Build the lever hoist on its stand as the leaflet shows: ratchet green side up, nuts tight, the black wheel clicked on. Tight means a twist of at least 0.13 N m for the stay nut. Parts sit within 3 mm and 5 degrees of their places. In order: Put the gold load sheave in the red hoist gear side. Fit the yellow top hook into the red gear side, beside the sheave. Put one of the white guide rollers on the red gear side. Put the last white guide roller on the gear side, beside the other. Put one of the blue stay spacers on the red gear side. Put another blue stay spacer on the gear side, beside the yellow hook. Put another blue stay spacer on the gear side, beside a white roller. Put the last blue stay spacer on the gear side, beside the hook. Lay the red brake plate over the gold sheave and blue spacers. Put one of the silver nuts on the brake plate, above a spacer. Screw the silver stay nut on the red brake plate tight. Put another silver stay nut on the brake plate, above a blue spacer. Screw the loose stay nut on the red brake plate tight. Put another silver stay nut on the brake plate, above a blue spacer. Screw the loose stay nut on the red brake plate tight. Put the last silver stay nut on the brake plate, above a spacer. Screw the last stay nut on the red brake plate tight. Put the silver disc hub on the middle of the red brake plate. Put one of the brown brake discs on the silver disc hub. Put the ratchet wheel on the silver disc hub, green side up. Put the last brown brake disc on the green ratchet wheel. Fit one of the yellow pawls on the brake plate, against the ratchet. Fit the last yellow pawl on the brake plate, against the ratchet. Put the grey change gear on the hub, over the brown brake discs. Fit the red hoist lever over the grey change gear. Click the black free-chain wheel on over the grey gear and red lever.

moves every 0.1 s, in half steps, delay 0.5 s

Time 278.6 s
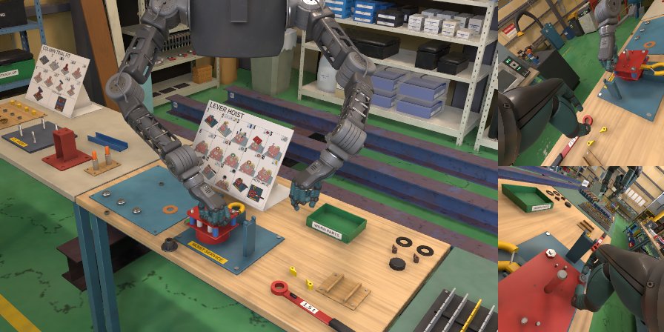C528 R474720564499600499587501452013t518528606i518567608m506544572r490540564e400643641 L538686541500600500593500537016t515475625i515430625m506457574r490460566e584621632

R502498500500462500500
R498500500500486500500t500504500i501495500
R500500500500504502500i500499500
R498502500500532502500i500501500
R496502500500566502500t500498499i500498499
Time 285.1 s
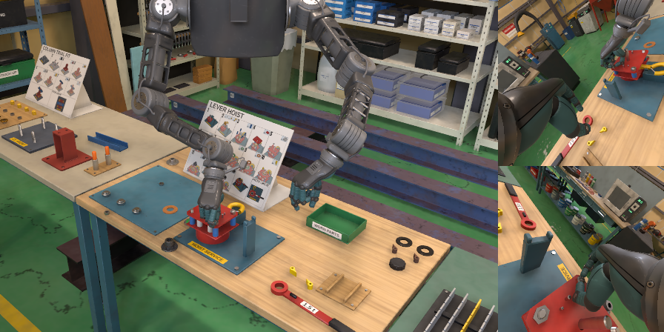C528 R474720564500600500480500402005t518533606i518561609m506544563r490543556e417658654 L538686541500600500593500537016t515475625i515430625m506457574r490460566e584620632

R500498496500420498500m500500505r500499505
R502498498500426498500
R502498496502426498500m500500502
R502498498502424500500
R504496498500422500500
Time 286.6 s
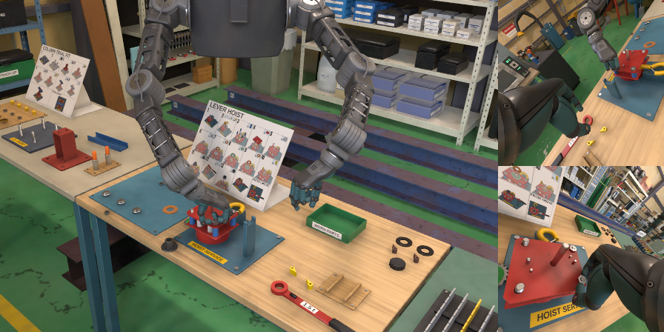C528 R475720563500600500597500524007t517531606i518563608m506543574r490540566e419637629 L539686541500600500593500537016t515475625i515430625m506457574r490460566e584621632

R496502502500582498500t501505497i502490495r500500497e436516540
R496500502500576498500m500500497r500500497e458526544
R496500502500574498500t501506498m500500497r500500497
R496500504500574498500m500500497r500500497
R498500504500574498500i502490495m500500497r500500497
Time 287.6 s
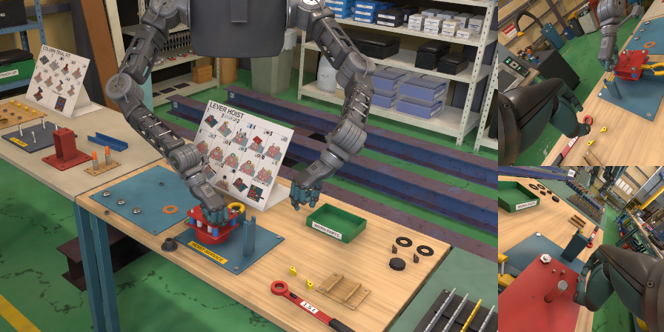C528 R475720563500600501570501429005t518533606i518562609m506544568r490540561e399644642 L538686541500600500593500537016t515475625i515430625m506457574r490460566e584621632

R500500502498566500500
R500500502498540500500m500501499r500502499
Rt500503499i501495498m500501500r500501500
R500500500500498502500t500501500i500501500m500500501r500499500
R500502500500466502500t500498500i500502500m500499501
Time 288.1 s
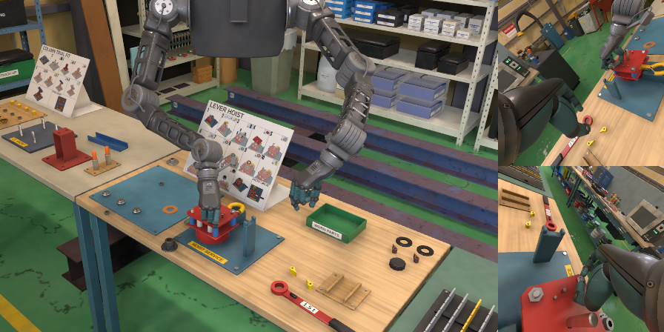C528 R474720564500600501500501400004t518533606i518561609m506544564r490541557e409656652 L538686541500600500593500537016t515475625i515430625m506457574r490460566e584621631

R500502498500420502500t500495502i499504500e430476487
R498502498500394500500t500495501i500504500
R498498498500394500500t500497500i500503500
R502500500500402498500m500500503r500500504
R502500500500410498500t499500499i499501499m500500506r500499505
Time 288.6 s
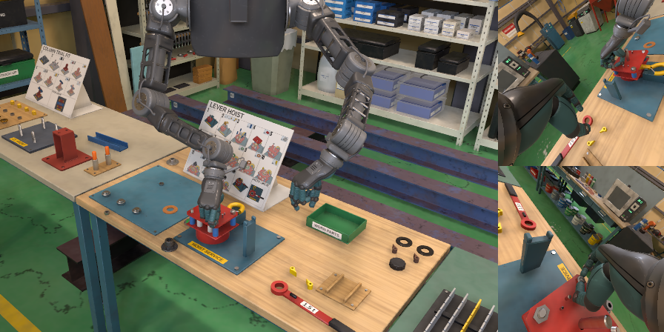C528 R474720564500600500479500402005t518533606i519562609m506544564r490542556e417659654 L538686541500600500593500537016t515475625i515430625m506457574r490460566e584621632

R498498496500420498500m500500506r500500507
R500498496500426500500m500500506r500499506
R502500498502426500500m500500504r500500504e516466456
R502500498502424500500m500500503r500500502
R502498498500424498500
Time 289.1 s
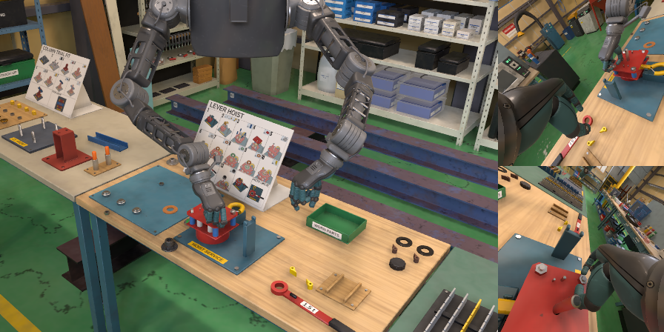C528 R475721564499600500558500419012t518528606i518566609m506543566r490541558e401650647 L538686541500600500593500537016t515475625i515430625m506457574r490460566e584621632

R504496500500422498500
R504498500500424500500
R502498498500432500500t500504501i500495500
R502500500500454500500m500500501
R500500500500474502500t500504500i500495500
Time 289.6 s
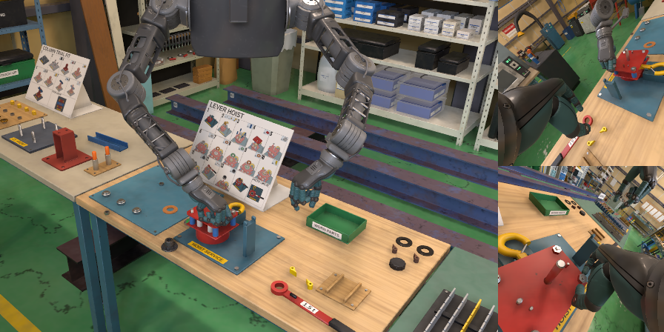C528 R474721563499600500596501471012t517528606i517567608m506543573r490540565e402640636 L538686541500600500593500537016t515475625i515430625m506457574r490460566e584621632

R498500500500490502500i500495500
Ri500499500
Rt500498500i500498499
Rt501501498i501496497m500500498r500500499
Rt501504497i502493496m500500497r500500497
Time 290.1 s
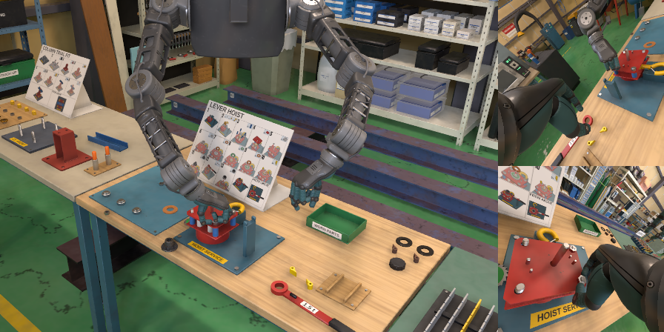C528 R475720564501600500597499524007t517531607i518563608m507543574r490540566e418637629 L539686541500600500593500537016t515475625i515430625m506457574r490460566e584621632

R498502498500522500500t501506497i502492496m500500497
R496500498500560500500i501491496m500500497r500500497e423518531
R494500501500586500500t500506498m500500497r500500497
R494500503500588500500m500500497
R494502503500580498500i502491496m500500497r500500497
R496502502500574498500t500505498m500500497e458526542
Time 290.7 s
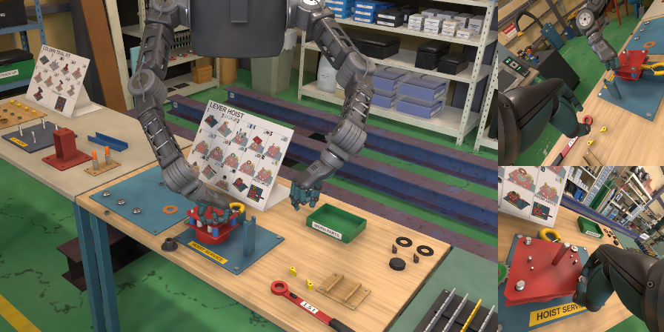C528 R476720564500600500597500526005t518533605i519561608m507543572r490540564e421636628 L539686541500600500593500537016t515475625i515430625m506457574r490460566e584621632

R496502502500572498500m500500497r500501497
R496502502500574500500
R496502502500574500500m500501498e500536542
R498502504500576500500m500501498r500501499
R498500504500586500500
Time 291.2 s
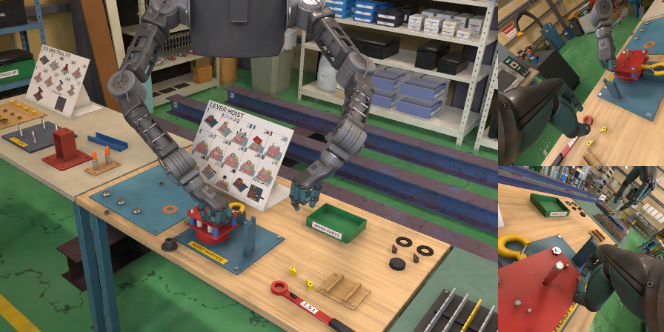C528 R475720563500600500592500460004t518533605i518561608m507543567r490540559e402640636 L539686541500600500593500537016t515475625i515430625m506457574r490460566e584621632

R498500502498598500500
R498500502498600500500
R498500502498592500500
R498500502500570500500
R498500500500542500500t500505498m500501499r500501499
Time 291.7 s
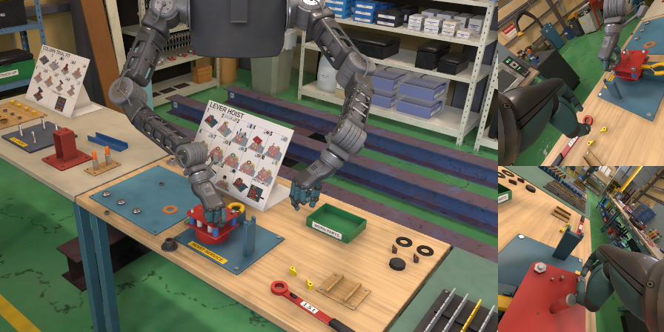C528 R475720564500600501550501413004t518533605i519561609m507544564r490542556e400648646 L539686541500600500593500537016t515475625i515430625m506457574r490460566e584621632

Rt500502499i500496498
R498502500498498502500t500500499i500501500m500499500r500499500
R498502500498462502500t500497501i500503500m500499501r500499501e461488494
R498502500500416502500t500495501i500505500
R498500498500392500500t500495501i500504500
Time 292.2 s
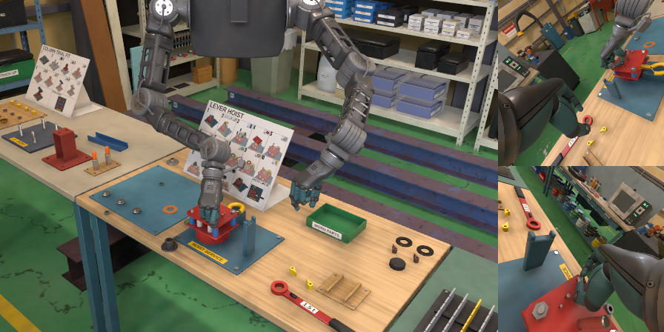C528 R474720564501600500480500402005t518533606i519561609m507544563r490542556e416659655 L539686541500600500593500537016t515475625i515430625m506457574r490460566e584621632

R500500498500394498500t500498500m500500502r500500502
R504500500500402498500t499499500i499501500m500499506r500499505
R502498498500412500500i499500499m500499507r500499505
R500498498500420500500m500500506r500499505
R500500498502426498500m500500504r500499504
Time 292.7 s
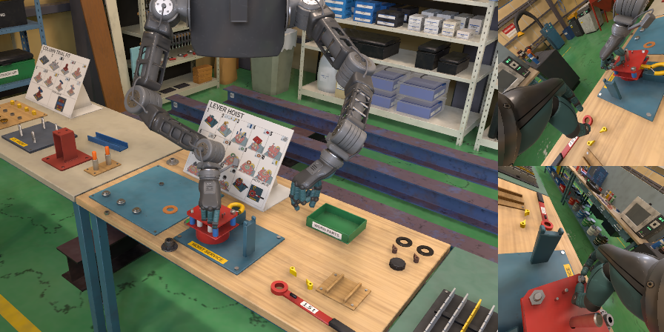C528 R474721564499600500512500401010t518529606i518565609m507544563r490542556e411657653 L538686541500600500593500536016t515475625i515430625m506457574r490460566e584621632

R502500498502426498500m500500503r500499504e516466456
R504498498500424498500
R504496498500422500500
R504498500500422500500
R504498500500426500500
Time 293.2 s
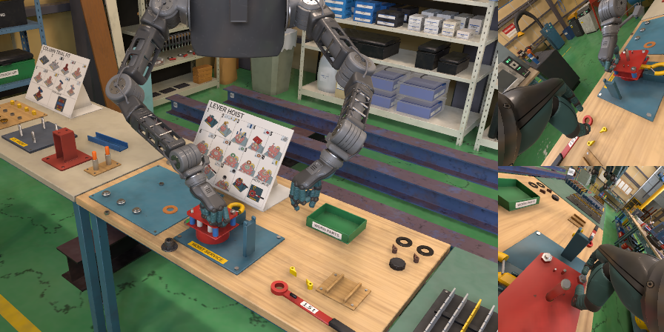C528 R474721564499600499578501438012t517527606i517566608m507543571r490541563e399645643 L538686541500600500593500537016t515475625i515430625m506457574r490460566e584621632

R502498500500434500500t500505500i500495500m500500501
R500500500500454500500
R500500500500478500500i501495500
R498500500500498502500t500502500
R498502500500518502500i500500499
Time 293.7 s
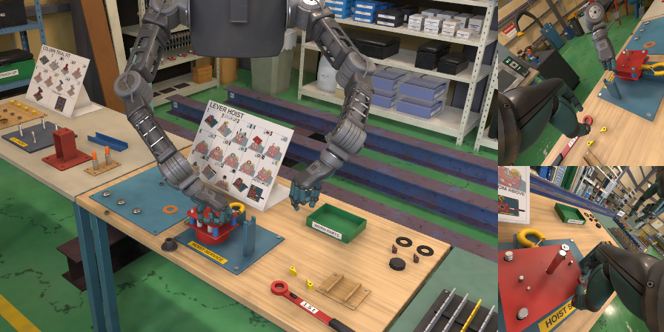C528 R475720563500600499600500499012t517527606i517566608m507543573r490540566e408639633 L538686541500600500593500537016t515475625i515430625m506457574r490460566e584621632

R498502500500552500500t500502500
R496502500500582500500t500499499i500497499e407520541
R496500502500590500500t501502498i501494498m500500498r500501498
R498502502500584498500t501505497i502491496m500500497r500500497e436516540
R496502502500578498500t501506497i502491496m500500497r500500497e458528546
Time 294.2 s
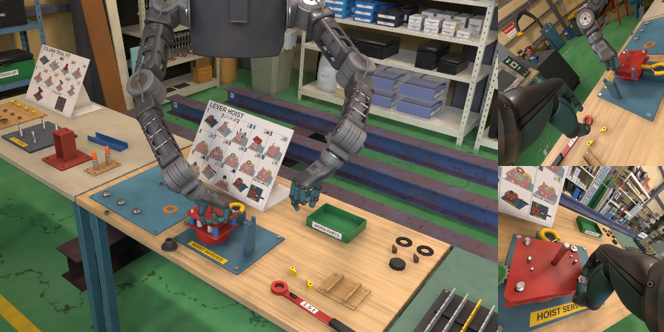C528 R475720564500600500597500524005t517532607i518562608m507543574r490540566e420636628 L538686541500600500593500537016t515475625i515430625m506457574r490460566e584621632

R496502504500576498500i501491496m500500497r500500497
R498500504500574498500i501491496m500500497r500500497
R498500504500574498500m500500497r500500497
R498500502500576500500m500500497r500500497
R500500502500588500500
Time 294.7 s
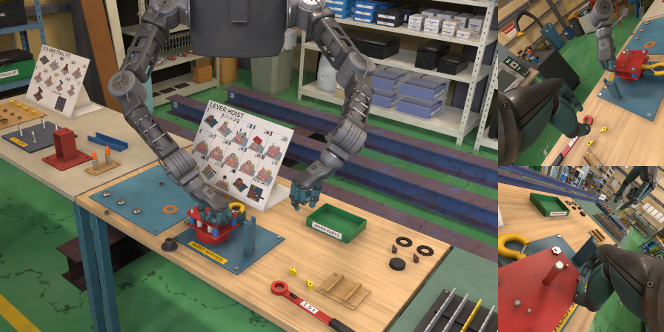C528 R475720563499600500591501460005t518533605i518562608m507543572r490540564e403640636 L539686541500600500593500537016t515475625i515430625m506457574r490460566e584621632

R500500502500602500500m500500497r500501498
R500500504498602500500
R500500502498588500500
R500500502498562502500t500505498m500501498r500501499
R500500500500538502500
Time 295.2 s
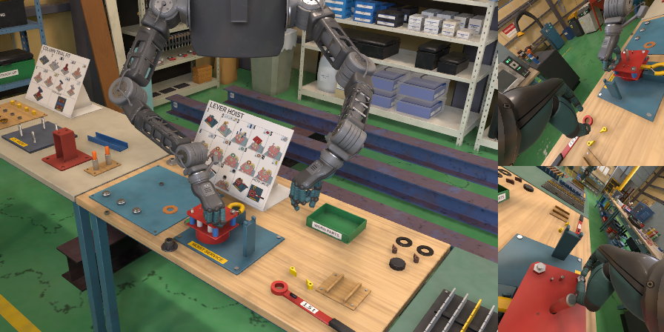C528 R474720564500600501548501413004t518533605i518562608m507543567r490540559e400648646 L538686541500600500593500537016t515475625i515430625m506457574r490460566e584621632

R500500500500514502500t500502499i501496498m500500499
R500500500500496500500t500499500i500501500m500499501r500499501
R500502498500460500500t500497501i500503500
R500502498500418500500t500495501i499505500
R498500498498394502500t500496500e411458472
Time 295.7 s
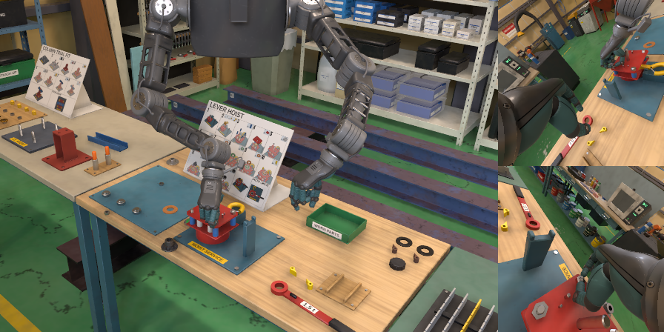C528 R474720564500600500480500402004t518533605i518561608m507544564r490542557e416659655 L538686541500600500593500537016t515475625i515430625m506457574r490460566e584621632

R498498500498394500500m500500504r500500503
R500500498500402500500t499499500m500500506r500499505
R500500498502410498500m500500506r500499506
R500498498502418498500m500501505r500500505
R500498498500424498500i500500499r500500503
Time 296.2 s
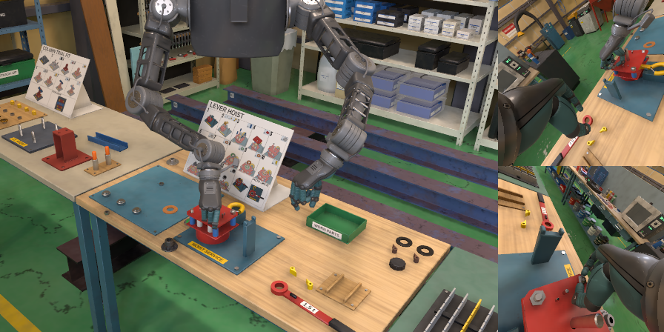C528 R474721564500600500512500401010t518529606i517565608m507543564r490541558e412657654 L539686541500600500593500537016t515475625i515430625m506457574r490460566e584621632

R502500498500424500500m499500502
R502500498500424500500r500500501
R504498498502422500500m500500501
R502498498500424500500
R504498498500426498500
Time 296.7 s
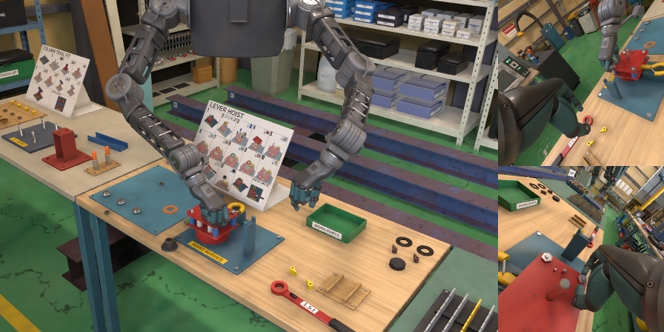C528 R474721564499600500579501439012t517528606i517566608m507543572r490540565e399644642 L538686541500600500593500537016t515475625i515430625m506457574r490460566e584621632

R502498500500436500500t500505500i500495500
R502500502500456500500
R500500500500478502500i500495500
R498500500500492502500i500495500
R498500500i500499500
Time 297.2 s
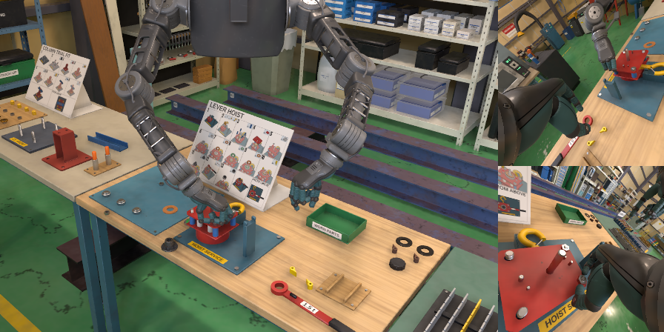C528 R475720563500600500600500500012t517528606i517566607m506543574r490540566e409640633 L538686541500600500593500537016t515475625i515430625m506457574r490460566e584620632

Rt500497500i500499499
Rt501501499i501496498m500500499r500500499
Rt501504498i502492497m500500497r500500497
R498502500500510500500t501510496i502488494
R496502500500524500500t501514493i503484490m500500497r500500497
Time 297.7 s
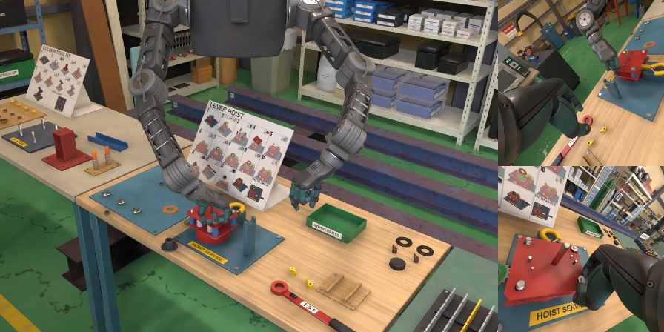C528 R476720564500600500596500527005t517532606i518561608m507543574r490540566e421636628 L539686541500600500593500537016t515475625i515430625m506457574r490460566e584620632

R494502501500532500500t501514493m500500497r500500497
R494502501500534500500t502515493i504483490m500500497r500500497e451510517
R494502501500534500500t501515493m500500497r500500497
R494502501500534498500i504482489m500500497r500501497
R496502500500534498500m500500497
R496504502500534500500
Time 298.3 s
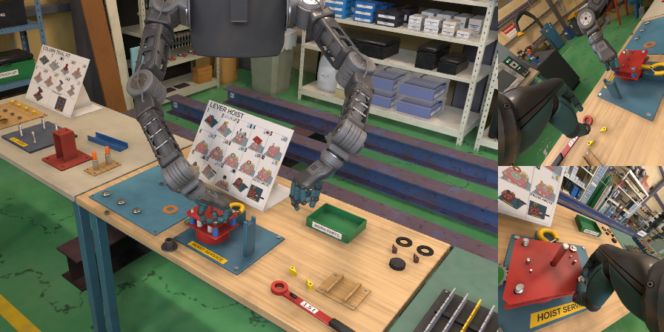C528 R476720564500600500598500520004t518533605i518561608m507544571r490540563e418637629 L539686541500600500593500537016t515475625i515430625m506457574r490460566e584620632

R496504502500534500500m500501498r500501498
R496504502500534500500
R496504502500534500500
R496504502500534500500
R496504502500534500500
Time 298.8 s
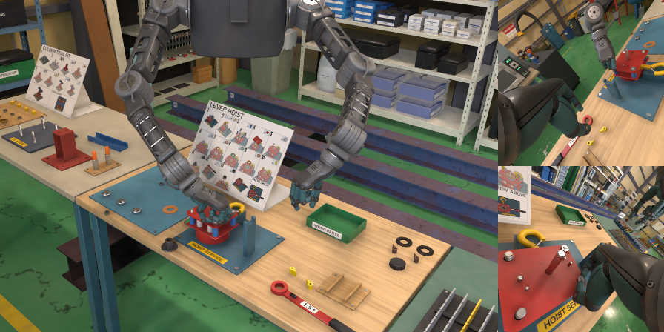C528 R475720563500600500600500491004t518534606i518561609m507544566r490541558e408639633 L539686541500600500593500537016t515475625i515430625m506457574r490460566e584621632

R494504503500534500500e479498510
R496504502500534500500
R496504502500534500500
R496504502502534500500
R496504502502534500500
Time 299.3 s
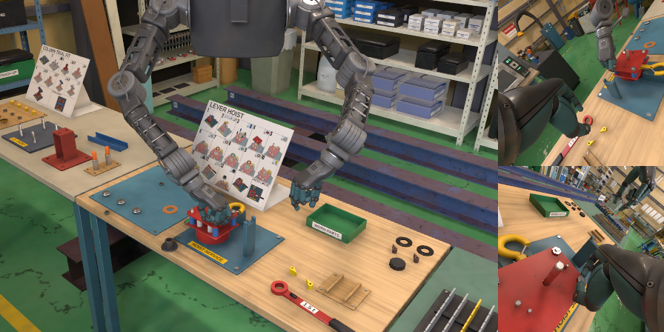C528 R475720563500600500593500463004t518534606i518561609m507545564r490542556e402640637 L539686541500600500593500537016t515475625i515430625m506457574r490460566e584621632

R496504502500534500500
R496504504500534500500
R496504504500534500500
R496502502500534500500
R496502502500534500500
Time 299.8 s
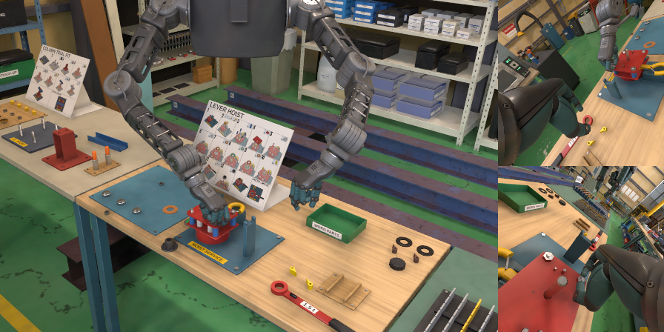C528 R475720563500600500578500438004t518534606i518561609m507545564r490542556e398641639 L539686541500600500593500537016t515475625i515430625m506457574r490460566e584621632

R496502502500534500500
R496502502500536500500
R496502502500536500500
R496502502500534500500
R496502502500534500500e517514510
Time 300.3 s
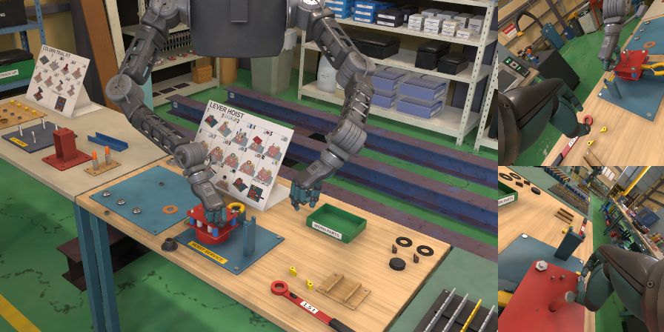C528 R475720564500600500557500418004t518534606i518561609m507545564r490542556e399646644 L539686541500600500593500537016t515475625i515430625m506457574r490460566e584621632

R496502502500534500500
R496502502500534500500
R498502502500534500500
R498502502500534500500
R498502502500534500500
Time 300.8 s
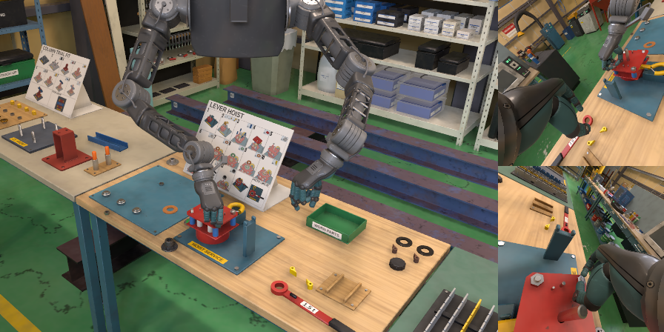C528 R475720564500600500531500405004t519534606i518561609m507545564r490542556e403651649 L539686541500600500593500537016t515475625i515430625m506457574r490460566e584621632

R498502502500534500500
R498502502500534502500
R498502502500532502500
R498502502500522500500
hold
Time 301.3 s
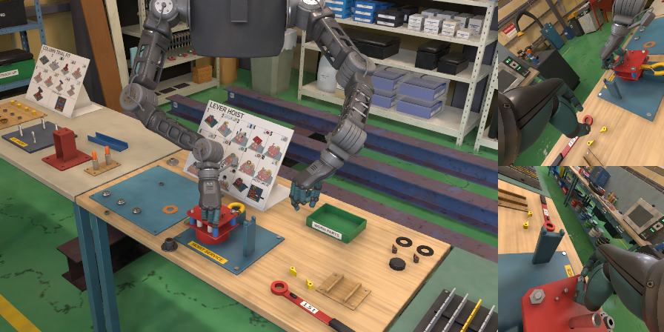C528 R475720564500600500502500400004t519534606i518561609m507545564r490542556e409655651 L539686541500600500593500537016t515475625i515430625m506457574r490460566e584621632

hold
R498502502500496502500t499512494i503484490m500500499r500501500
R498502502500492502500t500505498i502493497
R498502502500488500500t500499500i498501500m500500501r500499500
R500502502500482500500t500497500i496503500m500500501r500499500
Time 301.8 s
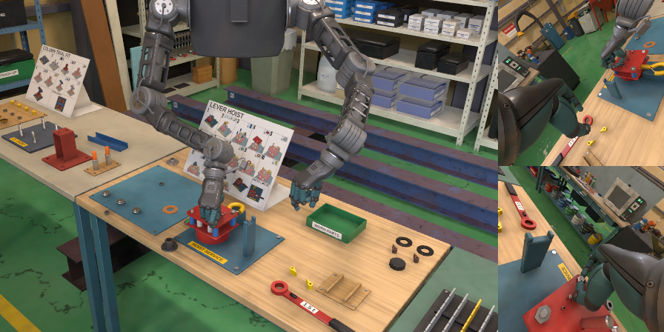C528 R475720564500600500476500403004t519534606i518561609m507545564r490542556e416657652 L539686541500600500593500537016t515475625i515430625m506457574r490460566e584621632

R498502500500454500500t500495501i498505500e453484492
R500502500500422500500t500495501i499506499m500499504r500499504
R498500498500404500500t499497500m500500506r500499505
R502498500500400498500i500502499m500500506r500500506
R502498498500406498500t499499500i500499500m500500506r500499506
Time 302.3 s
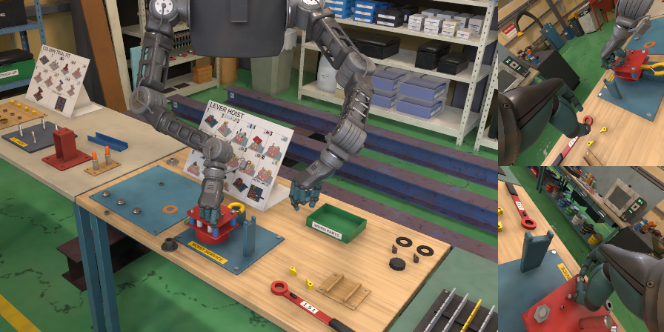C528 R474720564500600500479500402004t519533606i520561609m507545563r490543556e415657652 L538686541500600500593500537016t515475625i515430625m506457574r490460566e584621632

R500498496500418498500
R502498496500428498500
R502498498500432498500r500500501
R502498498500432498500
R502498496500430500500m500500501
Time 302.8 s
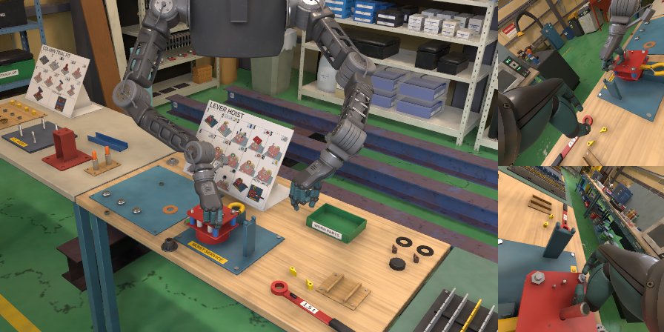C528 R474721565499600500539501408013t518528606i517568608m507544570r490541561e401650647 L538686541500600500593500537016t515475625i515430625m506457574r490460566e584621632

R502498498500430500500
R502498498500424500500
R502500498500416500500
R504500498500414500500t500505500
R504498500500440500500
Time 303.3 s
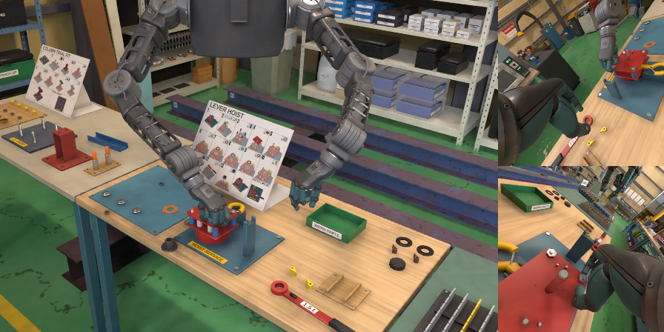C528 R474721564499600500587501450013t518528606i517567608m507544574r490540566e399640638 L538686541500600500593500537016t515475625i515430625m506457574r490460566e584621632

R502498500500470500500
R496500500500490502500
Rt500501500
R500500500t500501500
R500500500500500500500t500499499i500497499
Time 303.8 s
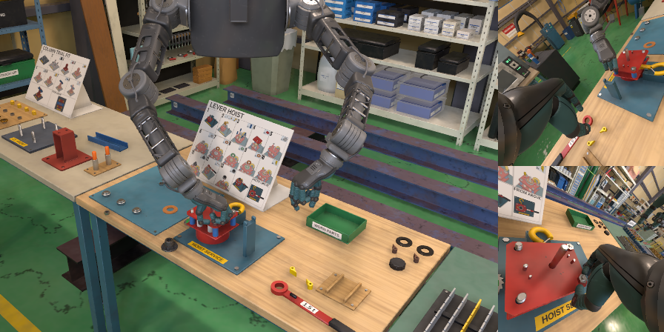C528 R475721563500600500599500515012t517528606i517567608m507544574r490540566e416637629 L538686541500600500593500537016t515475625i515430625m506457574r490460566e584621632

Rt501504497i502491497m500500497r500500498
R500500500t500502500i501495500m499500500r500500501
Ri500501500r500500501
R498502500500508500500t500501500i500497499m500500501
R498502500500522500500t501507496i502490495m500500497r500500497
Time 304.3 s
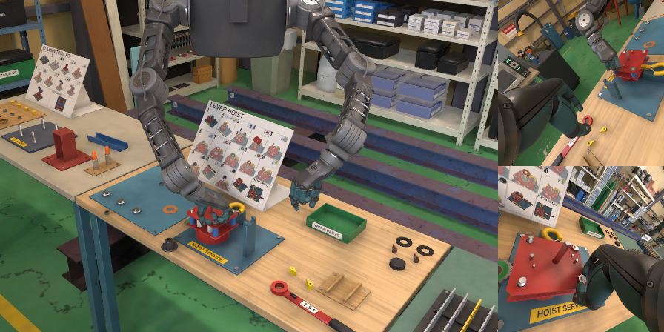C528 R475720563500600500596500529007t518533606i517567608m507544574r490540566e422635627 L538686541500600500593500537016t515475625i515430625m506457574r490460566e584621632

R498502502500530500500t502513493i503484492
R498502500500534500500t502514493m500500497r500500497
R498502502500534500500t501515492i502484491m500500497r500500497e455506516
R496502502500534500500t501515492m500500497r500500497
R498502502500534500500m500500497r500500497
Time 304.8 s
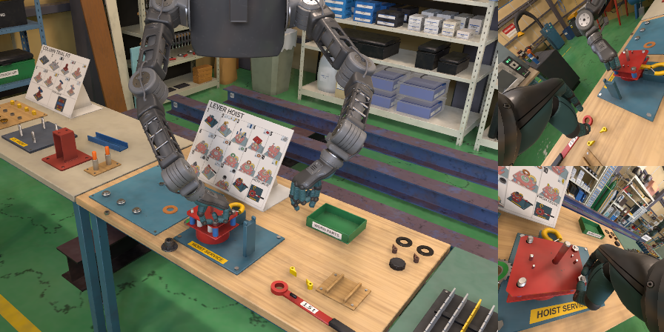C528 R475720563500600500596500527004t518535606i518564607m506544574r490540566e421635627 L538686541500600500593500537016t515475625i515430625m506457574r490460566e584621632

R498502502500534498500m500500497r500500497
R498502502500534498500
R498502502500534500500m500500497r500501498
R498502502500534500500
R498502502500534500500
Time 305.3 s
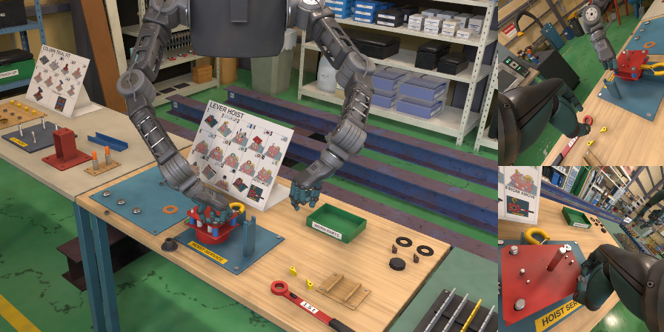C528 R475720563500600500600500500003t518535606i519563608m506544569r490540561e410638631 L538686541500600500593500537016t515475625i515430625m506457574r490460566e584620632

R498502502500534500500m500501498r500501499
R498502502500534500500e478494506
R498502502500534500500
R498502502502532500500r499501499
R498502502502532500500
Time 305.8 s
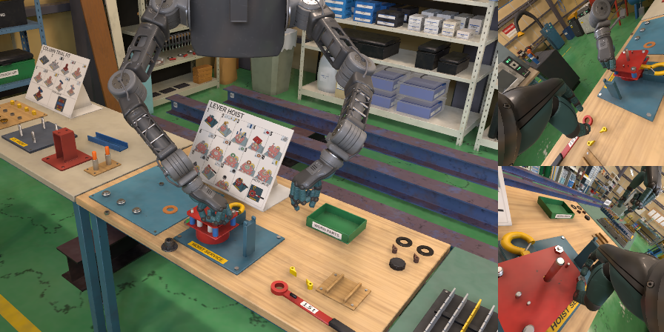C528 R475720563500600500596500470003t518535606i519563608m506544564r490541557e402639635 L538686541500600500593500537016t515475625i515430625m506457574r490460566e584621632

R498502502500534500500
R498502502500534500500
R498502502500534500500
R498502502500534500500
R498502502500534500500
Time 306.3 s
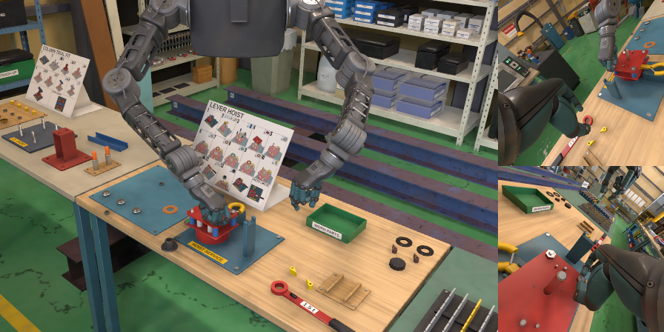C528 R475720564500600500583500444004t518535606i519563608m506545562r490542556e398638637 L538686541500600500593500537016t515475625i515430625m506457574r490460566e584620632

R498502502500534500500
R498502502500534500500
R498502500500530500500
R498502500500522500500
R498502500500514500500
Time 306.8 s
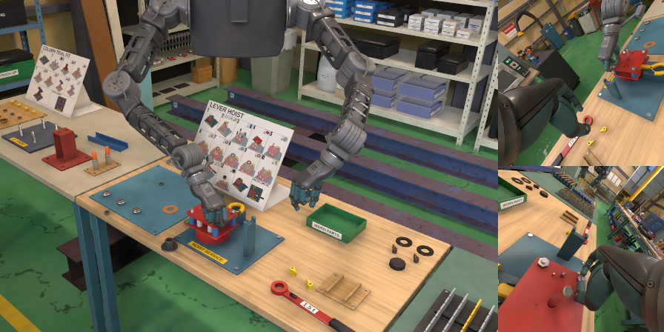C528 R475720564500600500564500423004t518535606i519563608m506545562r489543556e397642641 L539686541500600500593500537016t515475625i515430625m506457574r490460566e584620632

R498502500500512500500
R498500500500498500500
hold
hold
hold
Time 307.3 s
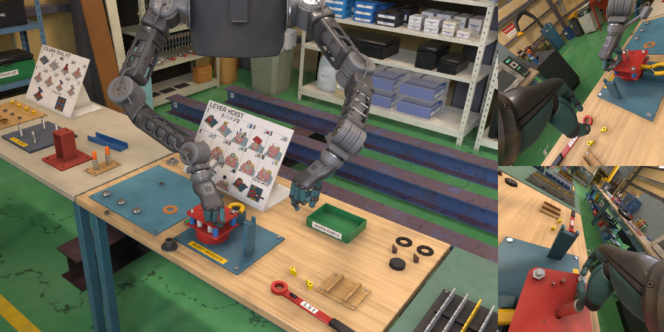C528 R475720564500600500542500409004t517535606i519563608m506545562r489543556e400647645 L539686541500600500593500537016t515475625i515430625m506457574r490460566e584620632

hold
R500500500500516500500
R500502502500530502500
R500502502500526500500
R498502500500512500500t504515491i502483490
